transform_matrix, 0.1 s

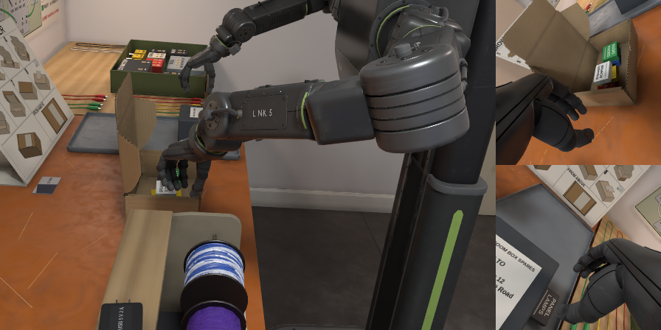R 416 -412 118, 1 0 -100, 100 -2 1, 46, tips 13 10 105, 18 68 105, 3 69 105, -10 69 102, -23 71 92. L 415 190 132, 5 -7 -100, -64 77 -9, 20, tips 12 -23 104, 18 -55 105, 3 -56 105, -11 -56 102, -23 -58 91. Base. Camera 393 1016 563, -8 -90 -42, -99 5 9
right matrix: 0.022 1.000 0.007 0.416 1.000 -0.022 0.002 -0.412 0.002 0.007 -1.000 0.118; gripper: 0.046; thumb: 0.013 0.010 0.105; index: 0.018 0.068 0.105; middle: 0.003 0.069 0.105; ring: -0.010 0.069 0.102; little: -0.023 0.071 0.092
left matrix: -0.769 -0.637 0.053 0.415 -0.640 0.766 -0.067 0.190 0.002 -0.086 -0.996 0.132; gripper: 0.020; thumb: 0.012 -0.023 0.104; index: 0.018 -0.055 0.105; middle: 0.003 -0.056 0.105; ring: -0.011 -0.056 0.102; little: -0.023 -0.058 0.091
base: 0.000 0.000 0.000

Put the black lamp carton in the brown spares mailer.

right matrix: 0.025 1.000 0.009 0.416 1.000 -0.025 -0.003 -0.417 -0.003 0.009 -1.000 0.099; gripper: 0.047; thumb: 0.013 0.009 0.105; middle: 0.003 0.068 0.105; little: -0.023 0.071 0.091
left matrix: -0.769 -0.637 0.053 0.415 -0.640 0.766 -0.068 0.190 0.003 -0.086 -0.996 0.131; thumb: 0.012 -0.024 0.104; index: 0.018 -0.056 0.105; little: -0.023 -0.057 0.091
